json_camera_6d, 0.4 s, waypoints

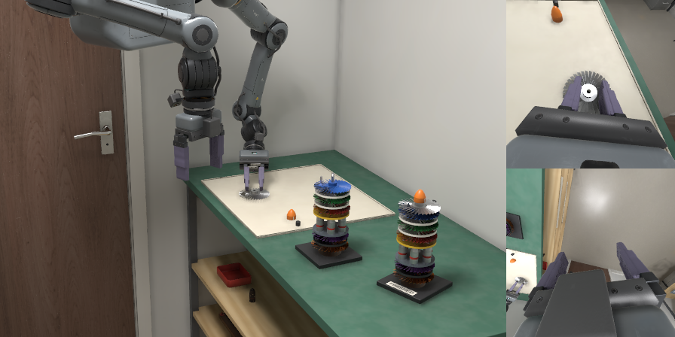R -113 -2 1626, -1 94 33, -63 25 -73, 94. L 3 55 2428, 0 86 -51, -100 0 0, 34. Base. Camera 893, 0 -94 -33
{"right": {"position": [-0.113, -0.002, 1.626], "rotation": [0.775, 0.213, -0.595, -0.631, 0.253, -0.733], "gripper": 0.094}, "left": {"position": [0.003, 0.055, 2.428], "rotation": [0.004, -0.513, -0.858, -1.000, -0.003, -0.003], "gripper": 0.034}, "base": [0.000, 0.000, 0.000]}

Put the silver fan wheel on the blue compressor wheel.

{"right": {"position": [-0.113, -0.002, 1.626], "rotation": [0.776, 0.212, -0.595, -0.631, 0.254, -0.733], "gripper": 0.094}, "left": {"position": [0.004, 0.062, 2.430], "rotation": [-0.006, -0.512, -0.859, -1.000, -0.004, 0.009], "gripper": 0.000}, "base": [0.000, 0.000, -0.001]}
